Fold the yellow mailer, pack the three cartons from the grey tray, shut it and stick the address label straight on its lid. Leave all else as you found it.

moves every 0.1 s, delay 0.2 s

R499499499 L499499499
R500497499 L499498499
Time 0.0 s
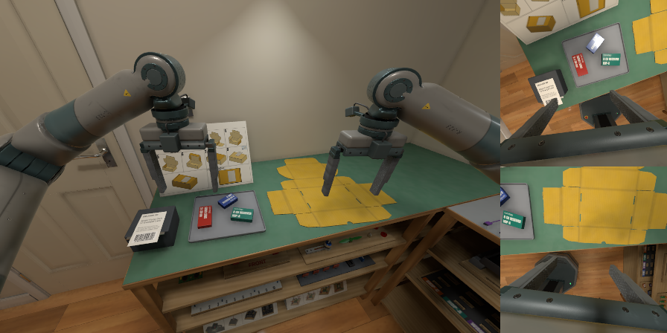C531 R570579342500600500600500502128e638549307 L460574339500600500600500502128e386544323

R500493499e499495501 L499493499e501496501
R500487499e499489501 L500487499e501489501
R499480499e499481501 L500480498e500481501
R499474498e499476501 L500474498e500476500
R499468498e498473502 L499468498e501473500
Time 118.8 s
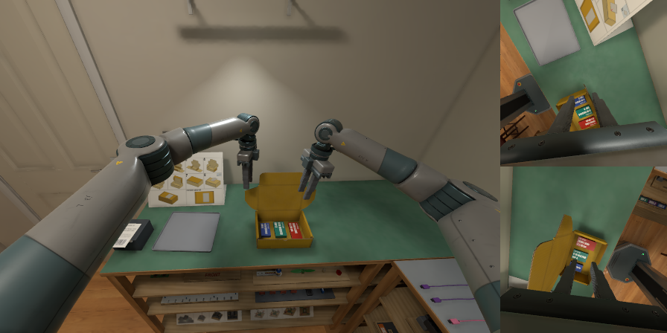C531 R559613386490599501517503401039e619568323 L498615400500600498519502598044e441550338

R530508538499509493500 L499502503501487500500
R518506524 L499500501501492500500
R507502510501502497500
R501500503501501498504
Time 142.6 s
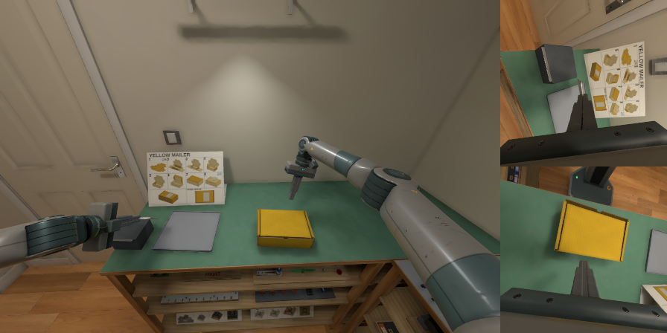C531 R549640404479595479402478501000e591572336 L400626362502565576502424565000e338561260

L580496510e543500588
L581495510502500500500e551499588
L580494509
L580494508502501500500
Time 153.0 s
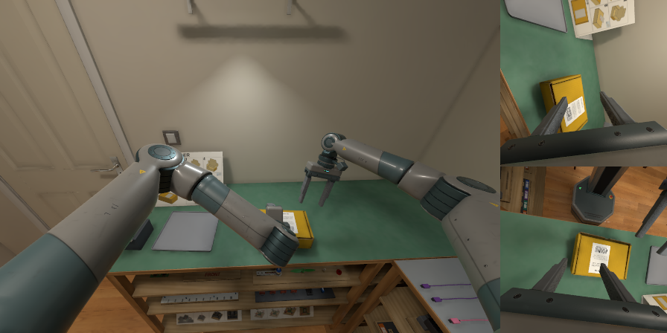C531 R565629384479596480402478502080e620569322 L519627365504558582503418558080e444556338

done
